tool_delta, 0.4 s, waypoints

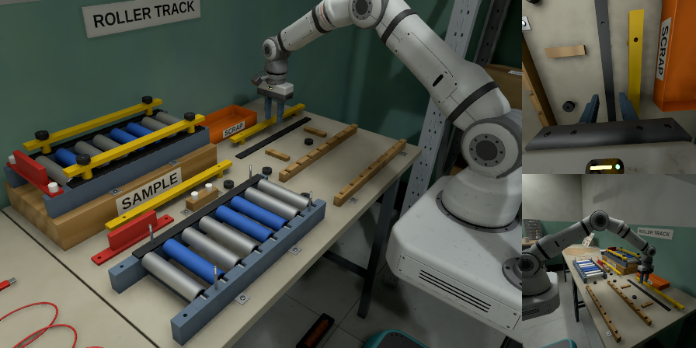R 56 542 1240, 0 100 0, -78 0 63, 36. Base. Camera 622, 1 52 85, 100 -2 0

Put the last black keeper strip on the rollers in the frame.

R478500557500499500500 B500500500
